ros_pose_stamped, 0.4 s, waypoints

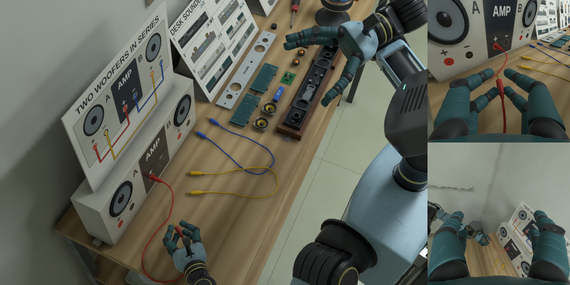R 301 12 618, 35 91 -24, 90 -25 35, 112, tips 19 -66 131, 19 66 131, -19 66 131, -19 -66 131. L 461 258 76, 85 -42 -31, -44 -90 1, 15, tips 19 16 131, 19 -16 131, -19 -7 130, -19 16 133. Base. Camera 8 603 1266, 40 -43 -81, -74 -67 -1
right_pose: {position: {x: 0.3012, y: 0.0121, z: 0.6175}, orientation: {x: -0.556, y: -0.556, z: -0.563, w: 0.253}}
right_gripper: {position: 0.1117}
right_thumb: {thumb_x: 0.0186, thumb_y: -0.0658, thumb_z: 0.1312}
right_index: {index_x: 0.0186, index_y: 0.0657, index_z: 0.1312}
right_middle: {middle_x: -0.0186, middle_y: 0.0657, middle_z: 0.1312}
right_ring: {ring_x: -0.0186, ring_y: -0.0657, ring_z: 0.1312}
left_pose: {position: {x: 0.4606, y: 0.2577, z: 0.0760}, orientation: {x: 0.788, y: -0.181, z: 0.573, w: 0.135}}
left_gripper: {position: 0.0152}
left_thumb: {thumb_x: 0.0186, thumb_y: 0.0158, thumb_z: 0.1311}
left_index: {index_x: 0.0186, index_y: -0.0157, index_z: 0.1312}
left_middle: {middle_x: -0.0186, middle_y: -0.0066, middle_z: 0.1298}
left_ring: {ring_x: -0.0186, ring_y: 0.0163, ring_z: 0.1327}
base: {forward: 0.0000, left: 0.0000, turn_left: 0.000}

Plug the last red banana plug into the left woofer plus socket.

right_pose: {position: {x: 0.3014, y: 0.0121, z: 0.6174}, orientation: {x: -0.556, y: -0.556, z: -0.564, w: 0.253}}
left_pose: {position: {x: 0.5000, y: 0.2915, z: 0.0778}, orientation: {x: 0.828, y: -0.019, z: 0.560, w: 0.015}}
left_thumb: {thumb_x: 0.0186, thumb_y: 0.0157, thumb_z: 0.1304}
left_index: {index_x: 0.0186, index_y: -0.0153, index_z: 0.1307}
left_middle: {middle_x: -0.0186, middle_y: 0.0100, middle_z: 0.1210}
left_ring: {ring_x: -0.0186, ring_y: -0.0009, ring_z: 0.1257}
